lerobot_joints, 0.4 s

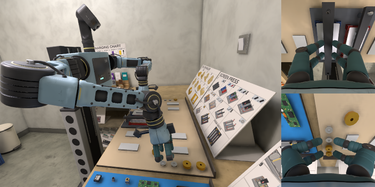R joints 95 71 -114 108 74 -59 -48, 488 -339 52, 26 0 -97, 0 100 0, 22, tips 19 -19 109, 19 19 109, -19 19 109, -19 -19 109. L joints 82 30 -93 120 -100 87 0, 346 45 90, 0 0 -100, 0 -100 0, 17, tips 19 17 131, 19 -17 131, -19 -16 131, -19 17 131. Torso joints 662. Base. Camera 494 -720 410, -21 93 -29, 98 19 -9
{"right_j1.pos": 95.0, "right_j2.pos": 71.3, "right_j3.pos": -114.4, "right_j4.pos": 107.9, "right_j5.pos": 74.5, "right_j6.pos": -59.3, "right_j7.pos": -48.3, "right_grip.pos": 20, "right_thumb_x.pos": 18.6, "right_thumb_y.pos": -19.2, "right_thumb_z.pos": 108.9, "right_index_x.pos": 18.6, "right_index_y.pos": 19.0, "right_index_z.pos": 109.2, "right_middle_x.pos": -18.6, "right_middle_y.pos": 19.0, "right_middle_z.pos": 109.3, "right_ring_x.pos": -18.6, "right_ring_y.pos": -19.0, "right_ring_z.pos": 108.8, "left_j1.pos": 81.6, "left_j2.pos": 30.2, "left_j3.pos": -93.4, "left_j4.pos": 120.3, "left_j5.pos": -100.4, "left_j6.pos": 87.2, "left_j7.pos": 0.3, "left_grip.pos": 15, "left_thumb_x.pos": 18.6, "left_thumb_y.pos": 16.6, "left_thumb_z.pos": 130.6, "left_index_x.pos": 18.6, "left_index_y.pos": -16.6, "left_index_z.pos": 131.1, "left_middle_x.pos": -18.6, "left_middle_y.pos": -16.5, "left_middle_z.pos": 131.0, "left_ring_x.pos": -18.6, "left_ring_y.pos": 16.9, "left_ring_z.pos": 130.7, "t1.pos": 662.0, "forward.pos": 0.0, "left.pos": 0.0, "turn_left.pos": 0.0}

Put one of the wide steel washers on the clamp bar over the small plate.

{"right_j1.pos": 95.0, "right_j2.pos": 71.1, "right_j3.pos": -114.2, "right_j4.pos": 108.0, "right_j5.pos": 74.5, "right_j6.pos": -59.5, "right_j7.pos": -48.0, "right_grip.pos": 19, "right_thumb_x.pos": 18.5, "right_thumb_y.pos": -19.3, "right_thumb_z.pos": 109.3, "right_index_x.pos": 18.6, "right_index_y.pos": 18.9, "right_index_z.pos": 109.3, "right_middle_x.pos": -18.6, "right_middle_y.pos": 19.2, "right_middle_z.pos": 109.5, "right_ring_x.pos": -18.6, "right_ring_y.pos": -19.5, "right_ring_z.pos": 109.2, "left_j1.pos": 81.6, "left_j2.pos": 30.5, "left_j3.pos": -93.4, "left_j4.pos": 120.4, "left_j5.pos": -100.3, "left_j6.pos": 87.2, "left_j7.pos": 0.1, "left_grip.pos": 2, "left_thumb_x.pos": 18.6, "left_thumb_y.pos": 8.7, "left_thumb_z.pos": 127.9, "left_index_x.pos": 18.6, "left_index_y.pos": -3.7, "left_index_z.pos": 126.7, "left_middle_x.pos": -18.6, "left_middle_y.pos": -4.9, "left_middle_z.pos": 126.7, "left_ring_x.pos": -18.6, "left_ring_y.pos": 5.2, "left_ring_z.pos": 126.4, "t1.pos": 662.0, "forward.pos": 0.0, "left.pos": 0.0, "turn_left.pos": 0.0}
